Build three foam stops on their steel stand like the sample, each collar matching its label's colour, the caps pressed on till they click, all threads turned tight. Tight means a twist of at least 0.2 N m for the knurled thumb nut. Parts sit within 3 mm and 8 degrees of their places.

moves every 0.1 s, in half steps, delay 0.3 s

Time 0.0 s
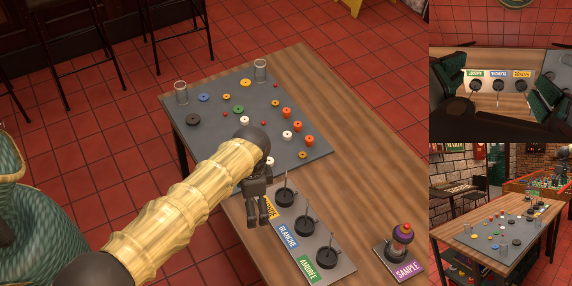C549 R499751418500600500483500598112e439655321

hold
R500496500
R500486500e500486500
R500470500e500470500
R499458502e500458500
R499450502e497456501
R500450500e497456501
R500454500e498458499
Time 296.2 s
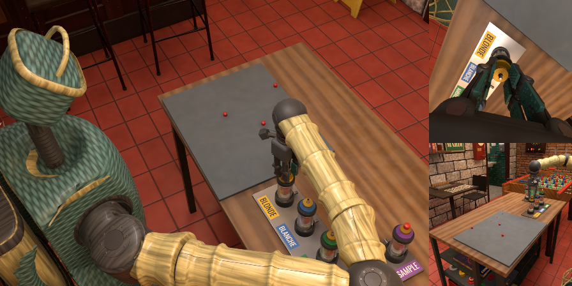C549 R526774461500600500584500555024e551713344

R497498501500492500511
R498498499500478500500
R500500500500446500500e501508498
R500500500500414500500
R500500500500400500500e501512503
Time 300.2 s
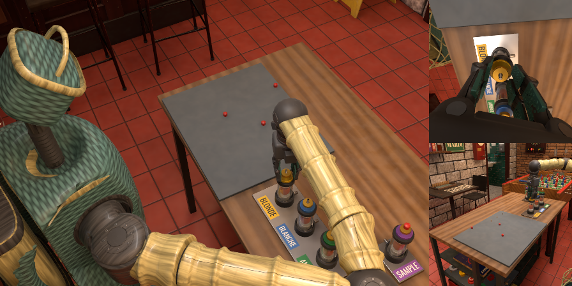C549 R526774461500600500600500507035e552723344

R497500501500516500500e501506498
R497500501500554500500
R497500501500586500500e500498500
R497500501500600500500
R497500501500602500500e500496500
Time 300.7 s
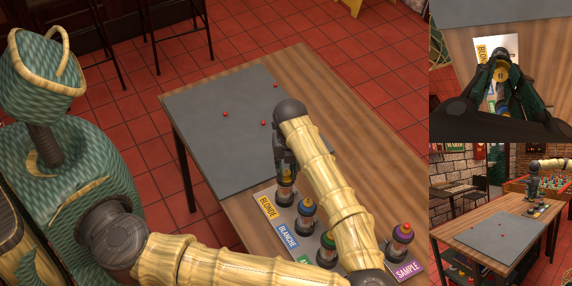C549 R526774461500600500599500489025e552723344

R497500501500602500500
R497500501500600500500e501500498
R497500501500600500500
R497500501499600502500e500496500
R497500501499600502500
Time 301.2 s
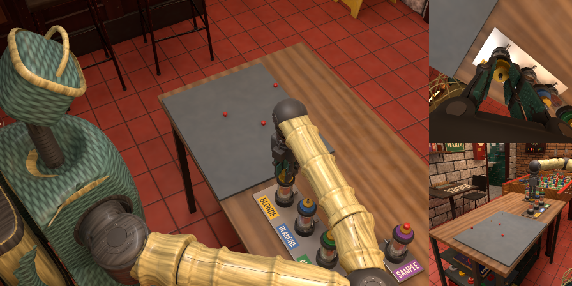C549 R526774461500600500557500418025e552722344

R497500501500600500500e500496500
R497500501500602500500
R497500501500600500500e500498500
R497500501500600500500
R497500501500600500500e500496500
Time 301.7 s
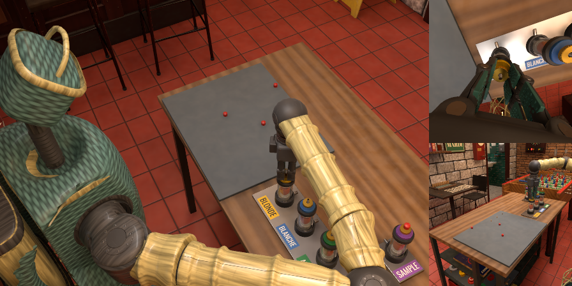C549 R526774461500600500466500406025e552720344

R497500501500600500500
R497500501502600501500e498496499
R497500501502600501500
R497500501500600500500e500496500
R497500501499602502500
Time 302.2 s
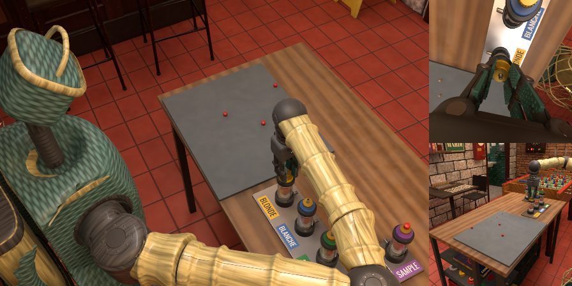C549 R526774461500600500402500483025e552718344

R497500501500598500500e500496500
R497500501500600500500
R497500501502600501500e499498497
R497500501502600501500
R498500499501600503500e498498499
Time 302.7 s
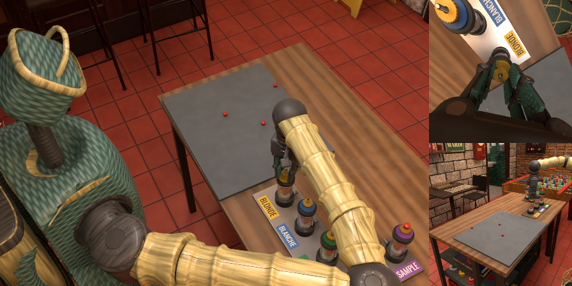C549 R526774461501600500422501562025e552716344

R500500500501602503500
R498500499500600500500e500498496
R497500501500600500500
R497500501500600500500e500498500
R498500499500600500500
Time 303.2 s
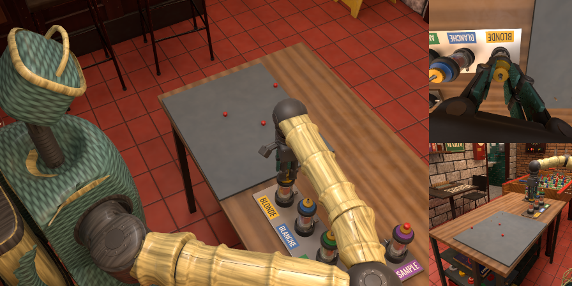C549 R526774461500600500506500600025e552715344

R498500499500602500500e499496497
R498500499500578500500
R498498499500536500500
hold
hold
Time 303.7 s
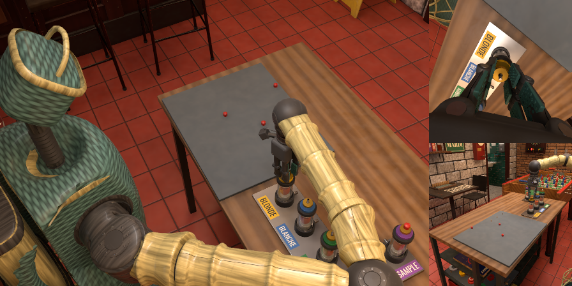C549 R526774461500600500584500555025e551713344

R498498499500492500511
R498498499500478500500
R499500502500448500500e502508501
R499500502500418500500
R500500500500402500500e501508498
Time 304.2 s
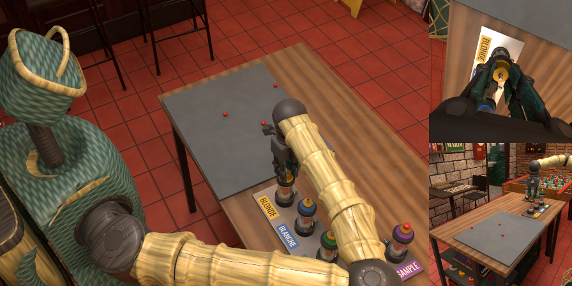C549 R526774461500600500586500551035e551713344

R500498500500400500500
R499500502500400500500e502510501
R499500502500402500500
R500500500500402500500e501508498
R500498500501400498500
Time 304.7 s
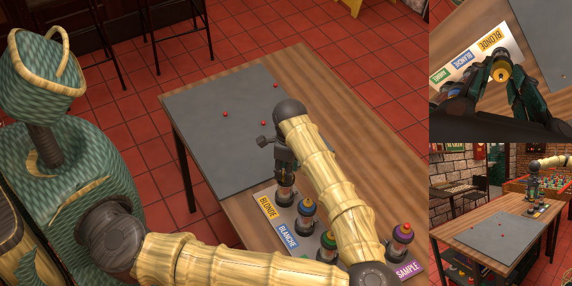C549 R526774461500600500523500597036e552715344

R497500501501400498500e501510503
R497500501498402499500
R500500500498400499500e502508501
R500498500500402500500
R498500499500402500500e501508498
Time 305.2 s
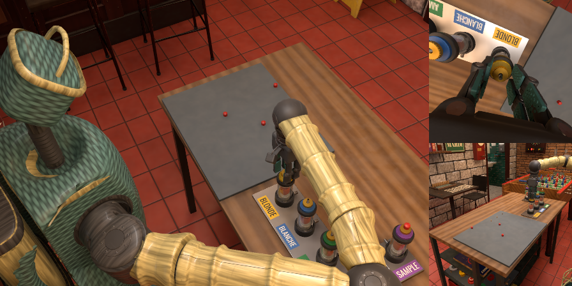C549 R525774461500600500435500576036e552717344

R499500502500400500500
R499500502500400500500e501510503
R499498502500402500500
R498500499500402500500
R498500499501400498500e500506500
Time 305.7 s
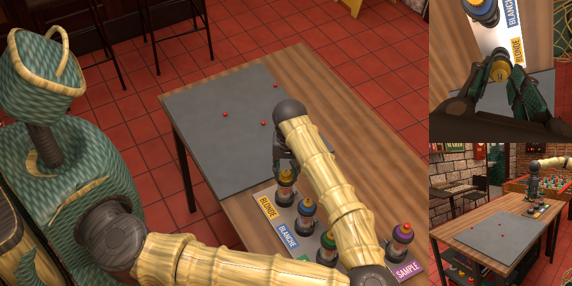C549 R526774461500600500401500483036e552719344

R499500502501400498500
R499500502500402500500e501508503
R500498500500402500500
R498500499500402500500e500506500
R498500499500402500500
